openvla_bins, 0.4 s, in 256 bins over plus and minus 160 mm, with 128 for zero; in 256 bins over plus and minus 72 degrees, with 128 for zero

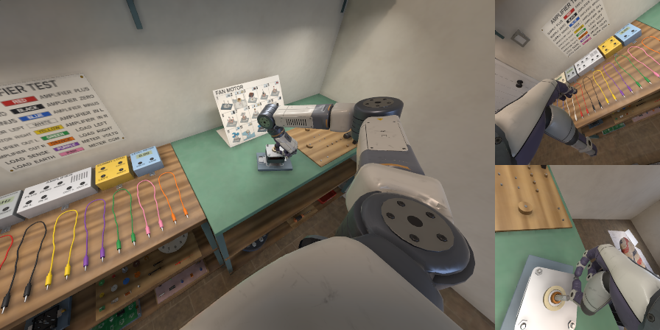R 170 -43 768, -8 63 77, 96 26 -12, 0, tips 17 35 106, 21 55 108, 7 44 63, -10 42 56, -22 42 51. L -518 190 131, 0 69 73, 59 59 -55, 96, tips 15 12 123, 21 -106 124, 4 -106 125, -13 -107 122, -28 -104 102. Base. Camera 611, 0 -69 -73

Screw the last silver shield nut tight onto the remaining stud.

129 127 127 130 108 104 14 127 119 132 128 136 131 128 128 128 128 126 128 128 128 128 128 128 128 128 128 128 255 128 128 128 128 128 128 128 128 128 128 128 128 128 128 128 128 128 128
